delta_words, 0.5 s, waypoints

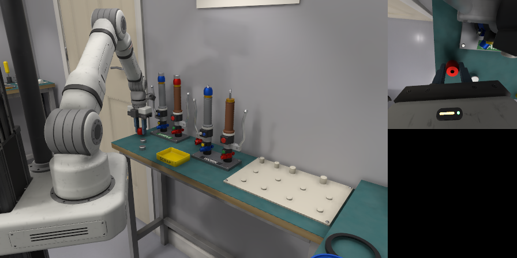R -253 476 1260, -1 100 -1, 85 0 -53, 32. Camera 499, 0 35 94, 100 0 0

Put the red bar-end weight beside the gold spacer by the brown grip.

R right 114 up 140 near 88 cw 15 close 9
